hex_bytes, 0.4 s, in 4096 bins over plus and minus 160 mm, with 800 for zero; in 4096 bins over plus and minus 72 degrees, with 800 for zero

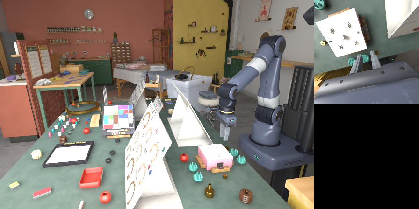R 311 447 842, -1 100 1, -14 -1 99, 26. Base. Camera 547, -1 31 95, 100 3 0

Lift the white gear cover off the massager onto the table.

B0D59F8978087F9800C29800800800
